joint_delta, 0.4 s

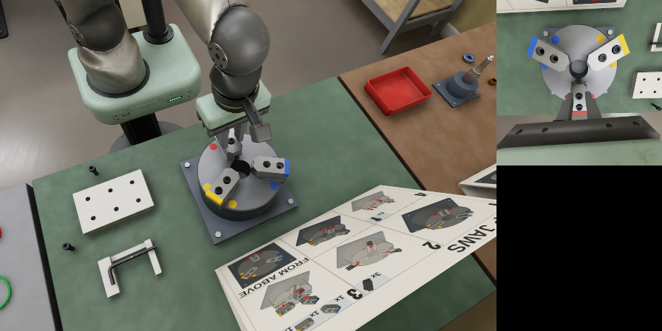R joints -26 8 -6 112 1 61 17, 434 146 134, 0 0 -100, 5 -100 0, 22. Torso joints 430. Base. Camera 692 3 618, -36 27 -89, 45 89 9

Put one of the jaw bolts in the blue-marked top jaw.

R517429487543492481491500 B500500500
